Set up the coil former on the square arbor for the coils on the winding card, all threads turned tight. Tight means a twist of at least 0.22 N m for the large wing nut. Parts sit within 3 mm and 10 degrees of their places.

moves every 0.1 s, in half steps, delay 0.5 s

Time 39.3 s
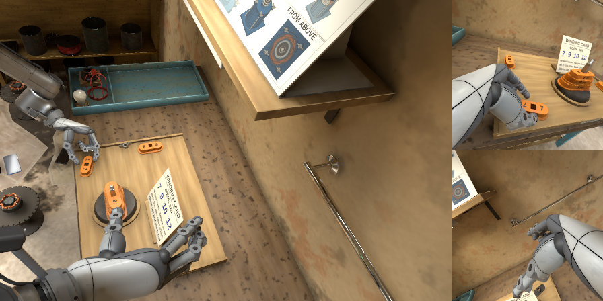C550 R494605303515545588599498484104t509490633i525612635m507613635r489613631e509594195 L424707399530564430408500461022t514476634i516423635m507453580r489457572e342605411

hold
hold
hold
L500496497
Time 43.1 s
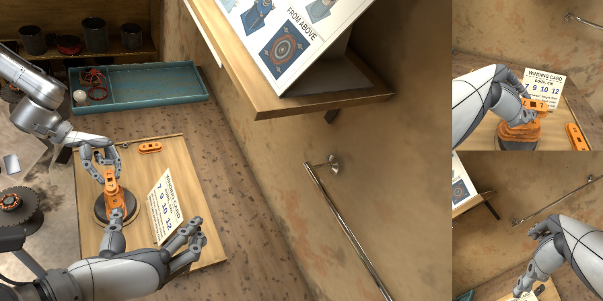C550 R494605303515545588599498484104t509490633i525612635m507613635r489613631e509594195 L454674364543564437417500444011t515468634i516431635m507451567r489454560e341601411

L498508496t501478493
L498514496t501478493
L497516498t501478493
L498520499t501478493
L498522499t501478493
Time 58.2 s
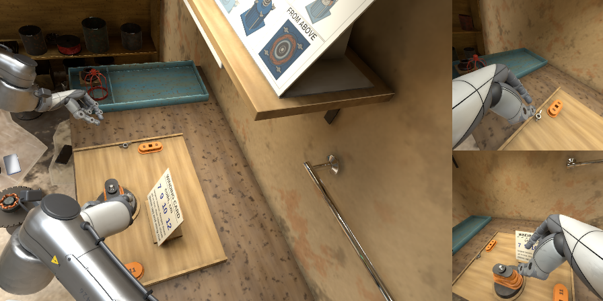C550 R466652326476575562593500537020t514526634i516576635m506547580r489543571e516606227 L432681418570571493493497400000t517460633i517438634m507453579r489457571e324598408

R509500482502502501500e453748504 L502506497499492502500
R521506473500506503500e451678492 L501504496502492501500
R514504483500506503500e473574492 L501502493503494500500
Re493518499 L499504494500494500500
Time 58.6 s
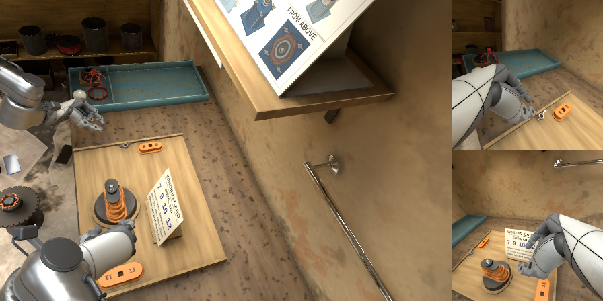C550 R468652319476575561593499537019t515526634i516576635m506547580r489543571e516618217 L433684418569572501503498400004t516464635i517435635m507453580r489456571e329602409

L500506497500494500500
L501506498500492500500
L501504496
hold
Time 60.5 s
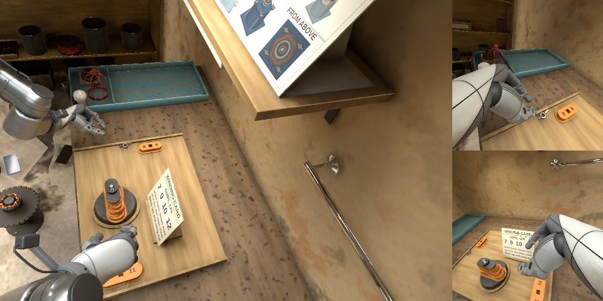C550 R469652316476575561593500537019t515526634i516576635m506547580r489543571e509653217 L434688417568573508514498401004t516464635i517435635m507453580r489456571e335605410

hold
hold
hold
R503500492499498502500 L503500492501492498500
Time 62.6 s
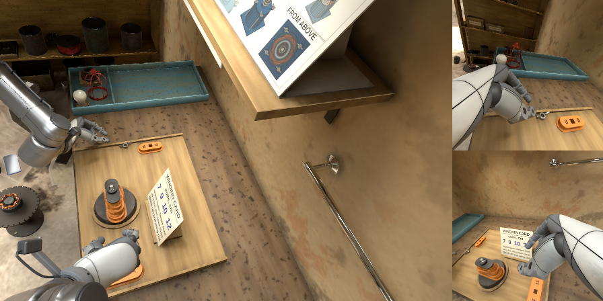C550 R471652314475576560593501537019t515526634i516576635m506547580r489543571e507655215 L436694414566566536548500412004t516464635i517435635m507453580r489456571e356619411

hold
hold
L511508506
L523520516
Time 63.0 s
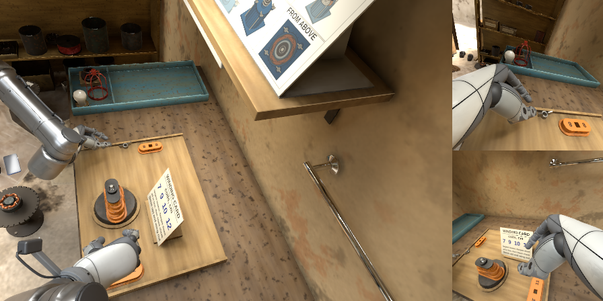C550 R471652314475576561593501537019t515526634i516576635m506547580r489543571e507655215 L437698413563564543556501417004t516464635i517435635m507453580r489456571e360624410

L531528519
L530530521
L522528514
L514522508
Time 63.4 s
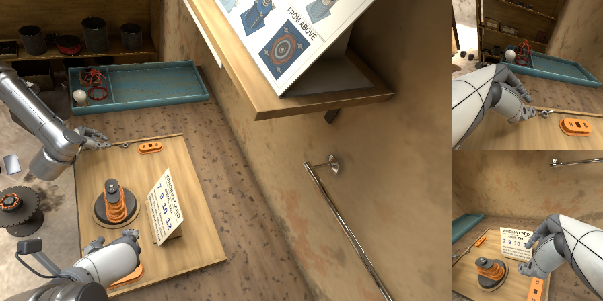C550 R470652314475576561593501537019t515526634i516576635m506547580r489543571e507655215 L437699414563564543556501417004t516464635i517435635m507453580r489456571e360625410

L506516502
L500510500
L498510499
hold
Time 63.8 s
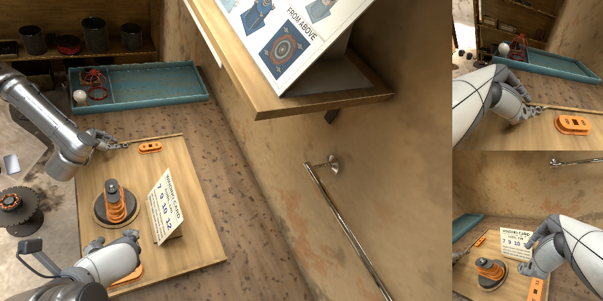C550 R471652314475576560593501537019t515526634i516576635m506547580r489543571e507655215 L444706418563564543556501417004t516464635i517435635m507453580r489456571e365629408

hold
L500504497t501497500i500502501
L502500494t501493498i500503499r500500499
L505502494t501485496i501512496m500500497r500500497
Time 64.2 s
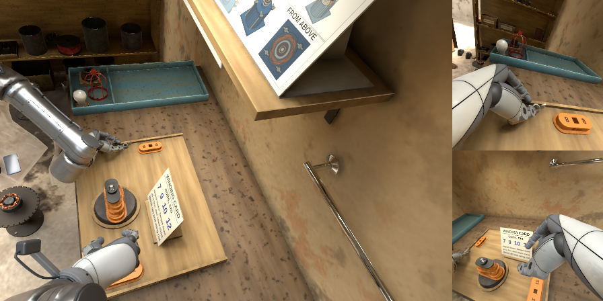C550 R470652314475576561593501537019t515526634i516576635m506547580r489543571e507655215 L445707419563564544556501417003t516464635i517436635m507453580r489456571e366630408

L505506494t500500501i500502500m499500500r499500500
L499502494498500499500t499504501m500500501r500500501
L498502496t499501500i500499500m500500501
Lt500502500i500499500m500500501
Lr500500501
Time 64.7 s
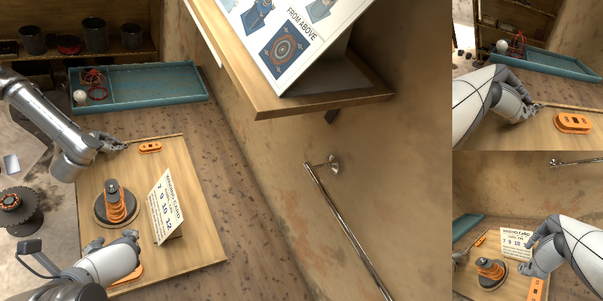C550 R471652314475576560593501537019t515526634i516576635m506547580r489543571e507655215 L445708418563564543556501417000t517457633i518440634m507453579r489456570e366631408

hold
hold
L498500499500490500500t501497500i500503500e525496494
L500500500500480500500t501495500i500505500e544494489
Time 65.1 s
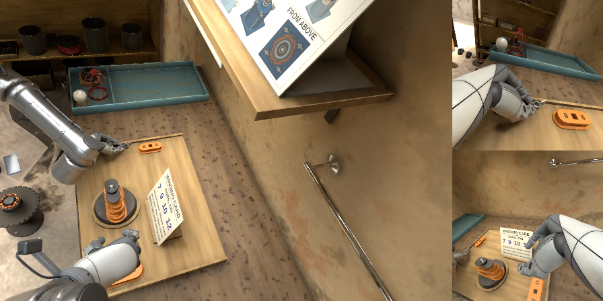C550 R471652314475576561593501537019t515526634i516576635m506547580r489543571e507655215 L446708417563564543556500417000t517459634i518439635m507453580r489457571e367631408

L501500498501484498500
L500496497t501496500i501505500e515496497
Re501496496 L491482495t500494498i501507498m500500499r500500499e512476501
L485468490t501487495i502514494m500500496r500500497e509454505
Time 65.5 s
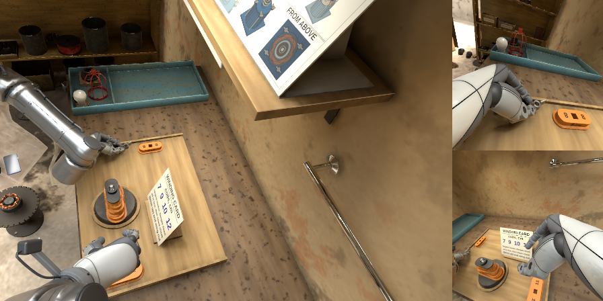C550 R471652314475576561593501537019t515526634i516576635m506547580r489543571e507655215 L446708417562565545559500419000t517460634i518438636m506453581r489457571e368631407

L475454480500502500500t502480491i504520490e509438505
L467446474500506500500t502481492i504518491m500500496r500500497e495438506
L468438473500514500500t502480492i504519492m500500497r500500497e473442512
L474436475500522500500t502481493m501500497r500500497e463446512
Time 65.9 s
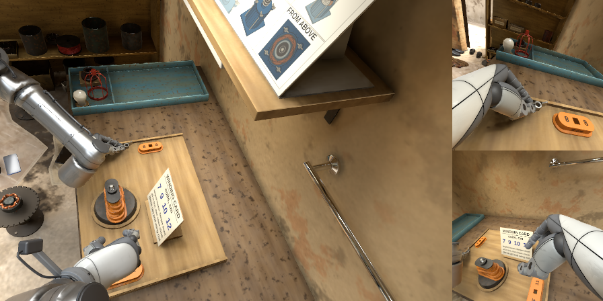C550 R471652314475576561593501537019t515526634i516576635m506547580r489543571e507654214 L445706417559564549564500423000t517457635i518442636m506453580r489457571e373628406

L486436479500528500500t502481493m501500497r500500497
L497434485500534500500t502481493m500500497r500499497
L501434486500536500500t502481492m500500497r500499497
L502434484501536498500t502481492i504520491m500500497r500499497
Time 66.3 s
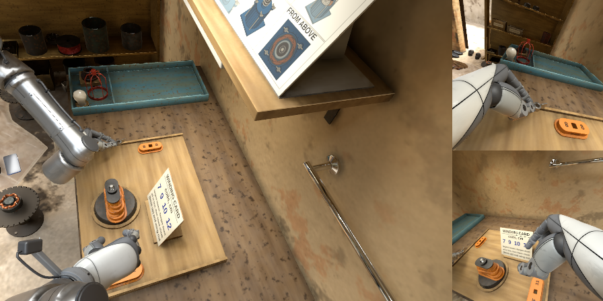C550 R471652314475576561593501537019t515526634i516576635m506547580r489543571e508654214 L439695411563564545558500418000t517456634i518442635m506453575r489457567e371615408

L503442477501536498500t502481492m500500497
L506454469500536497500t502481492m500499497r500499498
L511470457498536499500t502481492
L515484448500536500500t502481492m500499499r500498499
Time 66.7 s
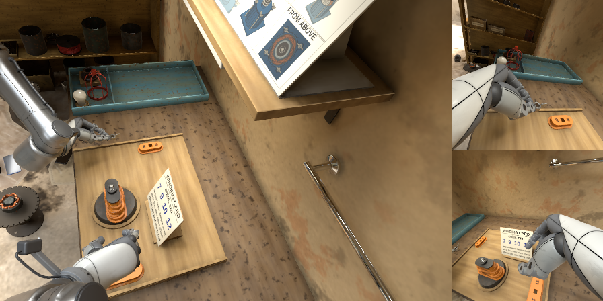C550 R471652314475576561593501537019t515526634i516576635m506547580r489543571e507654214 L439683408571564530539500408000t517456634i518442635m507453572r489456564e360602410

L516494441501536498500t502481492
L517496440500536497500t502481492
L515498438500536497500t502481492e479518504
L517498437500538500500t502481492e467540507
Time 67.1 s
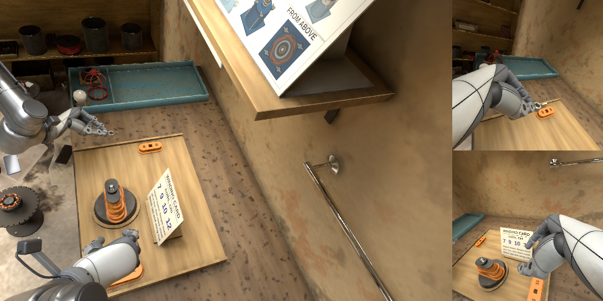C550 R470652314475576561593501537019t515526634i516576635m506547580r489543571e507654214 L441673399577563508510500401000t517456634i518443635m507452568r489455561e349593409

L517498440500538500500t502481492e464548507
L517496440500536497500t502481492e475538506
L516496441500534497500t502481493e490524503
L517496442500534497500t502481493e502512501
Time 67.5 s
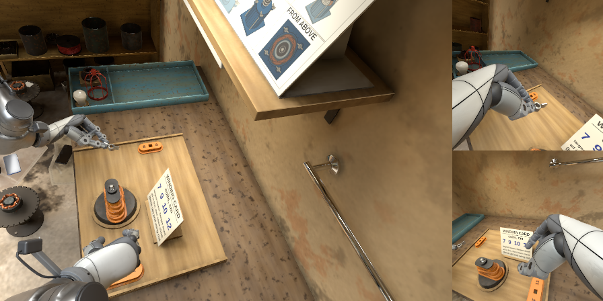C550 R471652314475576561593501537019t515526634i516576635m506547580r489543571e507654214 L445672387577563490487500401000t517456634i518443635m507451568r489453560e346594410

L513504454498528499500t502481492e502516501
L510510467498520499500t502481492e500524503
L504512482t502481492e495530503
L501512493500504500500t502481492e496530502
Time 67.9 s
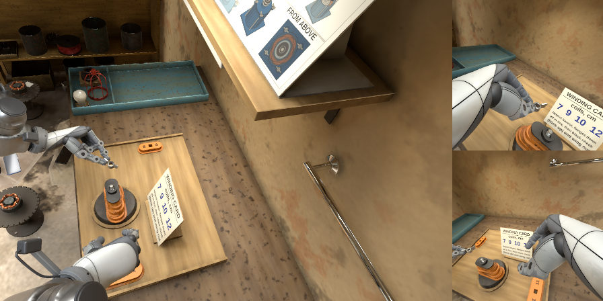C550 R470652314475576561593501537019t515526634i516576635m506547580r489543571e508654214 L449672372571563468458501409000t517456634i518443635m507451568r489453560e341602411

Lt502481492
Lt502481492
Lt502481492
Lt502481492
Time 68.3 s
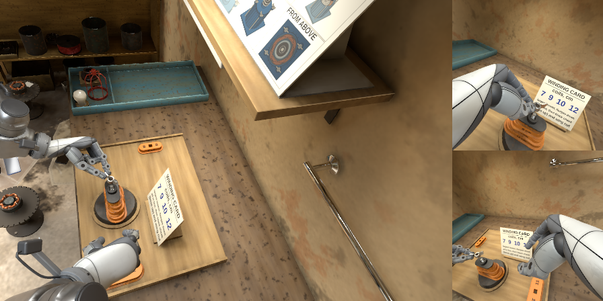C550 R471652314475576561593501537019t515526634i516576635m506547580r489543571e508654214 L450674365567562459447501415000t517456634i518443635m507451568r489453560e341606411

L500500497497500498500t502481492e494516501
Re500502497 L498508496492498491500t502481493e467570500
L495516496485494486500t502481493e441624492
L494518501489494489500t502481492e444618487
L495514503495496493500t502481492e469570488
